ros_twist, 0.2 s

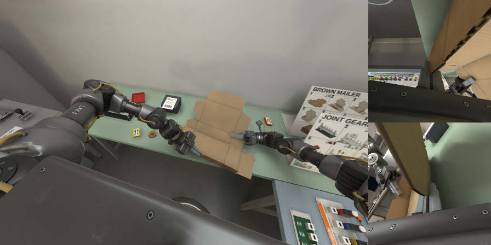R 581 -125 56, 1 98 -22, 80 -14 -59, 3. L 412 36 55, -2 -72 -69, 98 -17 14, 3. Base. Camera 121 22 661, 60 19 -78, 30 -95 0

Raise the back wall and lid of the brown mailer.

right_twist: {linear: {x: 0.013, y: -0.048, z: -0.001}, angular: {x: -0.02, y: -0.01, z: 0.00}}
right_gripper: {position: 0.000}
left_twist: {linear: {x: 0.084, y: -0.058, z: -0.008}, angular: {x: 0.24, y: 1.34, z: 0.02}}
left_gripper: {position: 0.000}
cmd_vel: {linear: {x: 0.000, y: 0.000}, angular: {z: 0.00}}
